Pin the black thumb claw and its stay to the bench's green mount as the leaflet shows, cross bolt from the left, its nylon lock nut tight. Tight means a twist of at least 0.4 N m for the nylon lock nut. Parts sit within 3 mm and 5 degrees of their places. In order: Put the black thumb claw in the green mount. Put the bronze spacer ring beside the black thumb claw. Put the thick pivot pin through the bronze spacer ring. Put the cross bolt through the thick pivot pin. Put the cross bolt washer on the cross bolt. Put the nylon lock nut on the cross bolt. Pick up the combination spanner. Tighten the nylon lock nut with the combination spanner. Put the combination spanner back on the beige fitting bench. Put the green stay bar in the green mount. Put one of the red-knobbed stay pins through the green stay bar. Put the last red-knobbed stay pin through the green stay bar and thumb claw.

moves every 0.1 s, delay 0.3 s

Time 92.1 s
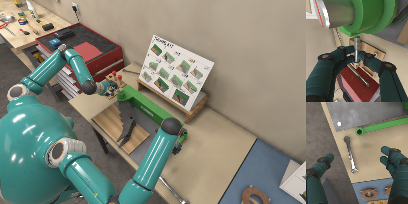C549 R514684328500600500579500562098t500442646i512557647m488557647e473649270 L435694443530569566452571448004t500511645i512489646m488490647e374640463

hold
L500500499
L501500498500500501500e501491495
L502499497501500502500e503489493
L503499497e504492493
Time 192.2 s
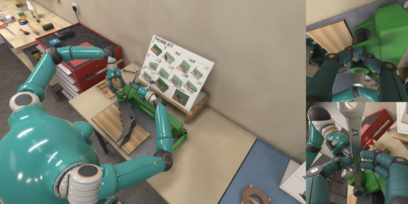C549 R467678440431506572553572545011t500485630i512513631m488513631e509686323 L443695439516588455590506544002t500513645i512504642m488483646e361639450

Lt500510500i500480504
Li500482504m500497500
Lt500504500i500488503m500502501
Li500493501
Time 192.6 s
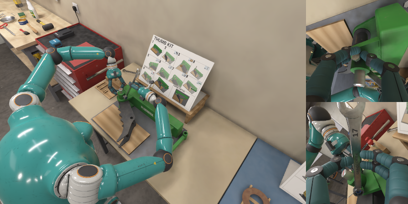C549 R467678440431506572553572545011t500485630i512513631m488513631e509686323 L443695438516588455590506544018t500519645i512492643m488477646e361639450

Lt500499500i500496501m500502500
hold
R499499499502500499500
R497497498504500497500
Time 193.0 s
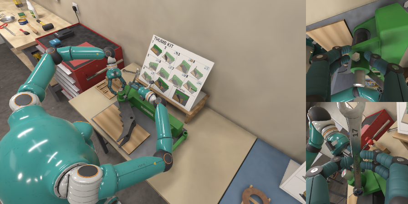C549 R467678440431506572553572545011t500485630i512513631m488513631e509686323 L443695438516588455590506544027t500523645i512480646m488478647e361639450

R495495496507500493500
R493492493511500490500
R492491492513500488500
R491492491514500487500e502503492
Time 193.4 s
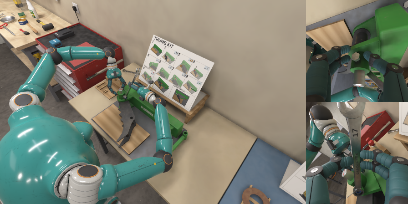C549 R466677439431505573557566549011t500485630i512513631m488513631e509686323 L443695438516588455590506544027t500522645i512479647m488478646e361639451

R490493490514500487500e502503492
R490494490514500487500e501505492
R490495490514500488500e499508492
R490496489515500487500e498509492
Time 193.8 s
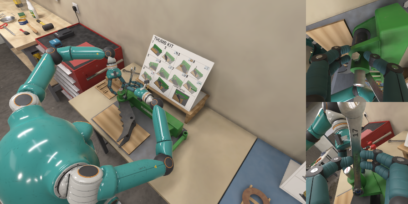C549 R462673435432503574567543560011t500485630i512513631m488513631e510688319 L443695438516588455590506544027t500522645i512479647m488478646e361639450

R489497489515499487500e498509493
R489499490514500487500e498509493
R491500491512500489500
R494500493509500492500
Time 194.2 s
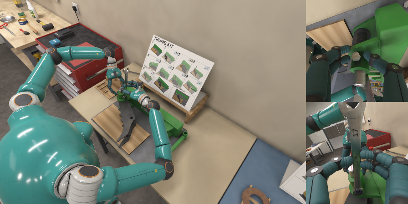C549 R458670430433500574573516567011t500485630i512513631m488513631e510691316 L443695438516588455590506544027t500522645i512479647m488478646e361639450

R496500496505500495500
hold
hold
hold
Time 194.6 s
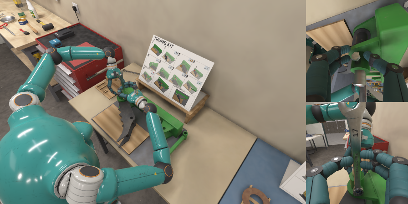C549 R455670426433498574574497567011t500485630i512513631m488513631e509693313 L443695438516588455590506544027t500522645i512479647m488478646e361639451

L500500500498500501500t500495500i500505500m500505500
L499500501497500503500
Rt500511493i500490494m500489493 L499500501497501503500t500495500i500505500
L499500500498501502500t500495500i500505500m500505500
Lt500495500i500505500m500505500
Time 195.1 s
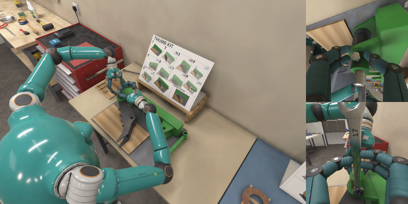C549 R455670426433498574574497567011t500485630i512513631m488513631e509693313 L443695438515587454589508544022t500520645i512481647m488481646e362639451

L500501500t500495500i500505500m500505500
Lt500501500i500505500m500501500
Lt500501500i500505500
Li500505500
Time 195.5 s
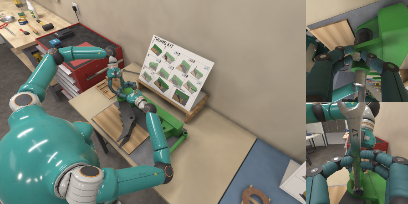C549 R455670426433498574574497567011t500485630i512513631m488513631e509693313 L442695439512587452590511543012t500515646i512487647m488485647e363640450

Li500506500
Lt500489496i500507497m500509497
Lt500479490i500513493m500516493
Rt500510494i500491495m500491495 Lt500473485i500516490m500522490
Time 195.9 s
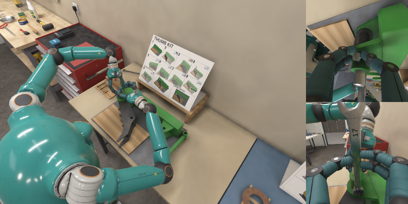C549 R455670426433498574574497567011t500485630i512513631m488513631e509693313 L442695439512587452590511543010t500516646i512493647m488485647e363640450

Rt500504502i500497502m500496502 Lt500476486
Rt500484515i500518515m500518515 Lm500524489
Rt500456518i500544518m500544518 Lt500477487i500507496
Rt500448511i500557510m500556510
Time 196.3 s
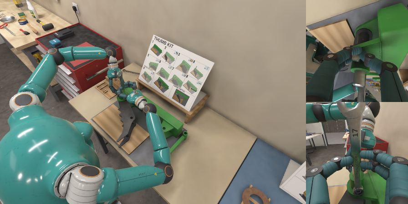C549 R455670426433498574574497567011t500485630i512513631m488513631e509693313 L443695439512587452590511543000t500511644i512504641m488486647e363640451

Rt500460501m500542500 Lt500477488
Rt500478497
Ri500507498m500509498
Rt500496499i500503499
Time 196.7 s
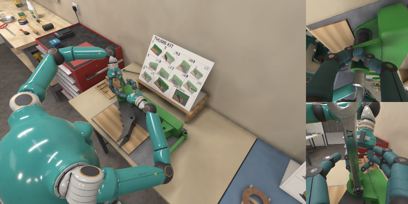C549 R455670427433498574574497567103t500440648i512561650m488560650e509693313 L443695439512587452590511543000t500511644i512505641m488486647e363640450

Rt500501500i500500499m500499500
Ri500495501m500495501
Rt500513504i500485504m500485504
Rt500513504i500485504m500485504
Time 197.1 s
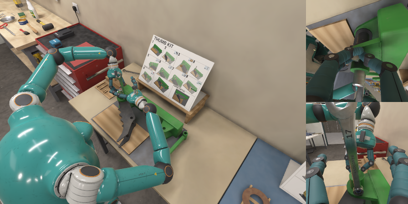C549 R455670427433498574574497567126t500426646i512573647m488574647e509693313 L443695439512587452590511543000t500511644i512505641m488486647e363640450

Rt500511503i500485503m500485503
Rt500507501i500487502m500487502
Rt500505501i500489501m500489501
Rt500505500i500491500m500491500
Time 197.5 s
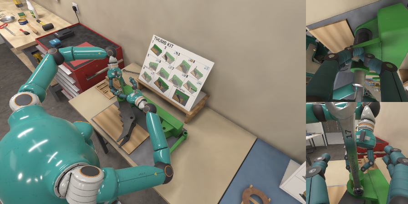C549 R455670427433498574574497567105t500438649i512559650m488560650e509693313 L443695439512587452590511543000t500511644i512505641m488486647e363640450

Rt500506500i500493499m500493499 Lt500478488m500525488
Rt500505500i500494499m500495499
Rt500506500i500495499m500495499
Rt500507500i500495499m500495499
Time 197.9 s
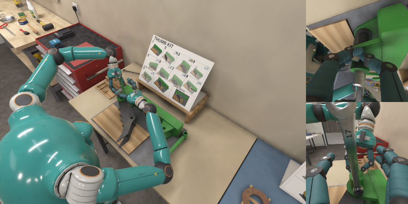C549 R455670427433498574574497567085t500445650i512546651m488546651e509693313 L443695439512587452590511543000t500511644i512505641m488486647e363640450

Rt500507499i500495499m500495499
Rt500507499i500495499m500495499
R499500499501497499500t500507498i500495498m500495498
R497500498502495497500t500507498i500496498m500496498
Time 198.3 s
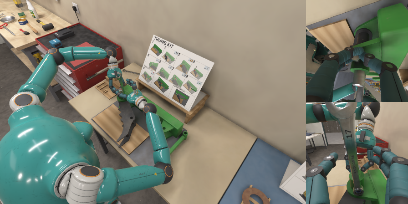C549 R455670426433498574574497567070t500452650i512540650m488540650e509693313 L443695439512587452590511543000t500511644i512505641m488486647e363640450

R497500498502494496500t500507498i500496498m500496498
R497499498502494497500t500507498i500497499m500497499
R498499498502496498500t500505498m500498499
R498500499501498499500
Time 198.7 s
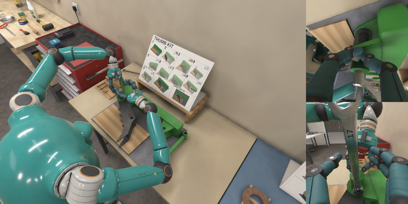C549 R454670426429499571571493570055t500461648i512533648m488534648e508694315 L443695439512587452590511543000t500511644i512505641m488486647e363640450

hold
R500500500
hold
hold
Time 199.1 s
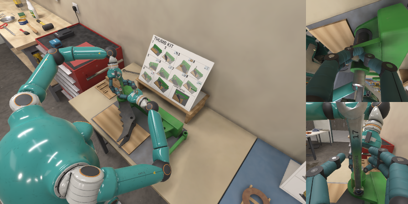C549 R453670425426499567567490574047t500467646i512531647m488531647e507695316 L443695439512587452590511543000t500511644i512505641m488486647e363640450

hold
R500500500
hold
Lt500478489m500526487
R500500500
hold
Rt500505500i500494500m500495500
hold
Rt500506500i500494500m500495500
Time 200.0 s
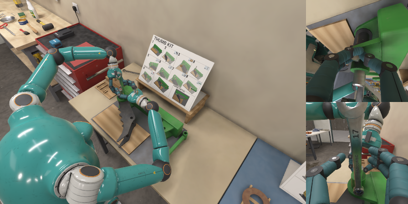C549 R453670425426500567567490574047t500467646i512531647m488531647e507694316 L443695439512587452590511543000t500511645i512505641m488486647e363640450

Rt500506500i500494500m500495500
Rt500506500i500494500m500495500
Rt500506500i500494500m500495500
Rt500506500i500494500m500495500
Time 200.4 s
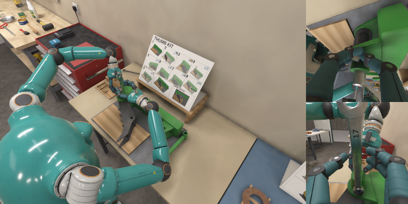C549 R453670425426500567567490574034t500474646i512524647m488525647e507694316 L443695439512587452590511543000t500511645i512505641m488486647e363640450

Rt500506500i500494500m500495500
Rt500506500i500494500m500495500
Rt500506500i500494500m500495500
Rt500505500i500494500m500495500
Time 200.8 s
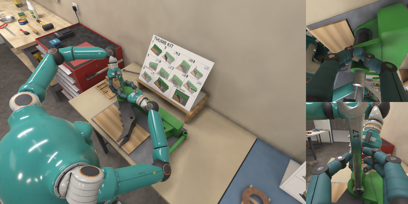C549 R453670425426500567567490574020t500482646i512517647m488519647e507694316 L443695439512587452590511543000t500511645i512505641m488486647e363640450

Rt500505500i500494500m500495500
Rt500505500i500494500m500495500
Rt500506500i500494499m500495500
Rt500505500m500495500
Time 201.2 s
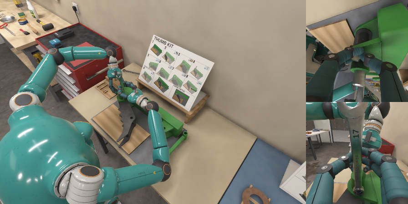C549 R453670425426500567567490574007t500488646i512510647m488514647e507694316 L443695439512587452590511543000t500511645i512505641m488486647e363640450

Rm500495500
Rm500495500
Rt500507497i500494498m500495498
Rt500515492i500487495m500490495
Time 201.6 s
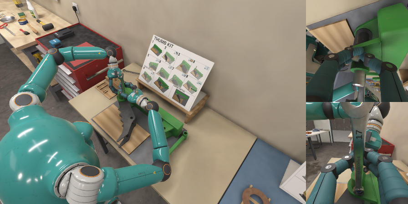C549 R453670425426500567567490574000t500494646i512505647m488508647e507694316 L443695439512587452590511543000t500511645i512505641m488486647e363640450

Rt500525484i500480489m500482490 Lt500485493i500505498m500519492
R497500501501500499500t500525484i500480489m500483490 Lt500495498i500501499m500506498
R494500500504500497500 Lt500501500i500499500m500499500
R491501494510500491500t500522486 Lt500502500i500498500m500498500
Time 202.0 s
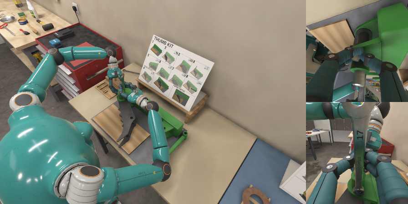C549 R453670425426500567567490574000t500498644i512503646m488503645e507694316 L443695439512587452590511543000t500511645i512505641m488486647e363640450

R487504487517500485500t500521486 L499500500499500501500t500503500i500497500m500497500
R482510480525500477500 Lt500504500i500494501m500496500
R478517477532500471500e491521481 L500500500499500501500t500507500i500483504m500495500
R479523478535500468500 L501500500498500502500t500507500i500483504m500498500
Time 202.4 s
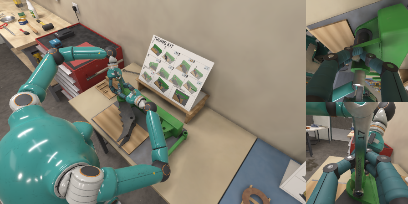C549 R449671423426499567564471571000t500500643i512502646m488502644e506697315 L442695439512586451589512543005t500515645i512503641m488483647e363640450

R482528480535500468500 L501500500498500502500t500503500i500486503
R486530485533499470500 Li500492502
R490527490528499474500 L500500500499500501500t500499500i500495501
R500501500500500499500 L500501500500500500500i500497501
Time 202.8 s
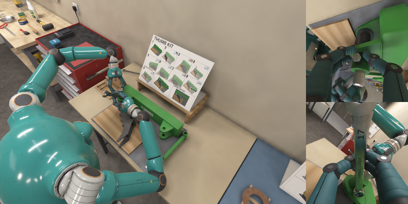C549 R441681413426499567538417541000t500500643i512502645m488502644e500708306 L442695439510585449589515543022t500522645i512486645m488480647e365640450

L501500500
hold
hold
hold
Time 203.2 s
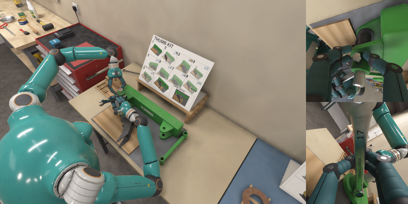C549 R440683412426500567531411534000t500500643i512502645m488502644e499710305 L442695439510585449589515543023t500521645i512481646m488480647e365641450

hold
Re511489499
Re522477498
Re525471498
Re522472500
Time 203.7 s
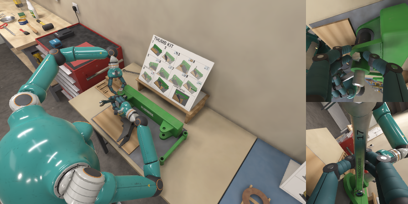C549 R440683412426500567531411534000t500500643i512502645m488502644e501708305 L442695439510585449589515543023t500521645i512481647m488480647e365640450

Re519474501
R501500500e516475501
Re513477502
Re510480502
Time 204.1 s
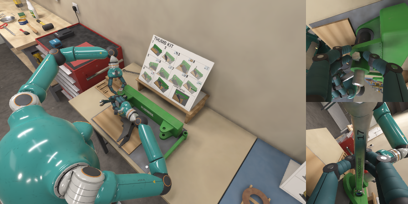C549 R440683412426500567531411534000t500500643i512502645m488502644e510696304 L443695439510585449589515543023t500521645i512481647m488480647e365641450

Re506488502
R501500500
hold
hold
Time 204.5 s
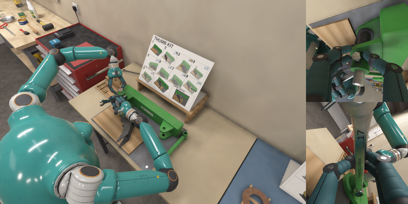C549 R440683412426500567531411534000t500500643i512502645m488502644e515688305 L443695439510585449589515543023t500521645i512481647m488480647e365640450

hold
Lt500495500i500505500m500506499
L499500500
Lt500495500i500505500m500506500
L500500501500499500500t500495500i500505500m500505500
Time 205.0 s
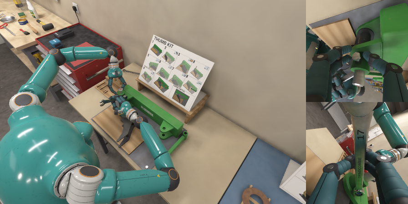C549 R440683412426500567531411534000t500500643i512502645m488502644e515688305 L443695439510585449589515543023t500521645i512481647m488480647e365640450

L500501501t500495500i500505500m500505500
Lt500501500i500505500m500500499
Li500505500m500500499
L500500500i500505500
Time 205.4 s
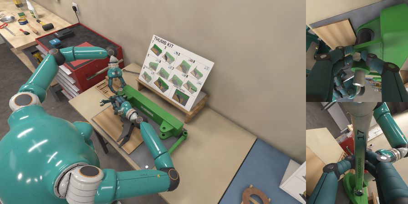C549 R440683412426500567531411534000t500500643i512502645m488502644e515688305 L442695439510585449589515543011t500515646i512488647m488486647e364640450

Lt500495499i500502499m500504499
Lt500488496i500506497m500509497
Lt500486494i500507496m500511496
Lt500488495
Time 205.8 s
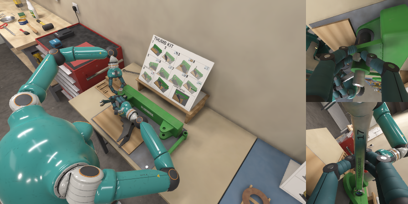C549 R440683412426500567531411534000t500500643i512502645m488502644e515688305 L442695439510585449589515543010t500516646i512493647m488485647e364640450

R500499501500500501500 Li500504498m500512496
R502494502496500504500 L499500500501500499500t500488495i500503499m500513495
R505489504491499509500 L499500500503500498500t500487494i500503499m500514495
R508484508485499515500 L499499499505500496500t500484493i500504498m500516494
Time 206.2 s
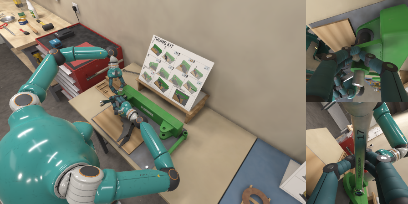C549 R440683412426500567531411534000t500500643i512502645m488502644e515688305 L442695439510585449589515543003t500512645i512500643m488486647e364640450

R511482512479500520500e503489509 L499499499506500493500t500481491i500506497m500518493
R516480517473500524500e500492511 L499500500509500491500t500479489i500507496m500519492
R520481521469500528500e499493514 L498500499511500490500t500477487i500508496m500521491
R523485525467500530500e496497517 L498499499513500488500t500476486i500507495m500523490
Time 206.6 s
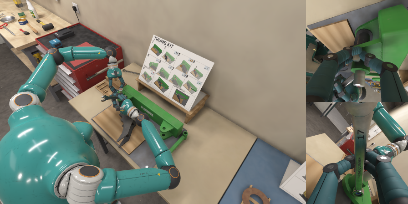C549 R442678415425499567545425549000t500500643i512502645m488502644e516684308 L442695439514588454589509544001t500512645i512502642m488486646e360639451

R526491528465500532500e494500519 L498500499514500487500t500475486i500507496
R527498529464500533500e492502520 L498500499514500486500
R527504529463501534500e489505521 L498500499515500486500
R525512527464501532500e487508520 L498501500515500486500
